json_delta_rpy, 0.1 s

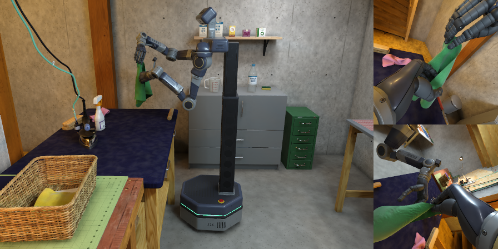R 542 -13 1263, 20 34 -92, -42 88 23, 0, tips 13 43 125, 21 53 126, 4 52 127, -12 47 122, -28 49 109. L 498 -12 1153, 0 -91 -41, -100 0 0, 27, tips 15 -26 124, 21 -67 125, 4 -68 125, -12 -69 121, -27 -71 109. Base. Camera 20 2117 1511, 8 -94 -32, -100 -9 0

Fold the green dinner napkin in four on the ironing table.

{}
